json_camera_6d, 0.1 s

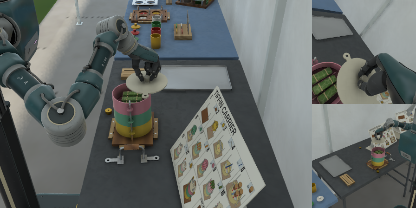R -34 -91 1173, 3 81 58, 91 -27 33, 10, tips 15 33 124, 24 54 125, 6 61 125, -10 43 56, -22 42 51. Base. Camera 867, -1 -82 -58
{"arm": {"position": [-0.034, -0.091, 1.173], "rotation": [-0.424, -0.518, 0.743, 0.905, -0.265, 0.332], "gripper": 0.010, "thumb": [0.015, 0.033, 0.124], "index": [0.024, 0.054, 0.125], "middle": [0.006, 0.061, 0.125], "ring": [-0.010, 0.043, 0.056], "little": [-0.022, 0.042, 0.051]}, "base": [0.000, 0.000, 0.000]}

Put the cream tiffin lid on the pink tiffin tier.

{"arm": {"position": [-0.060, -0.097, 1.200], "rotation": [-0.431, -0.509, 0.745, 0.902, -0.265, 0.340], "gripper": 0.000, "thumb": [0.014, 0.042, 0.121], "index": [0.023, 0.054, 0.125], "middle": [0.006, 0.051, 0.120], "ring": [-0.011, 0.043, 0.056], "little": [-0.022, 0.042, 0.050]}, "base": [0.000, 0.000, 0.000]}
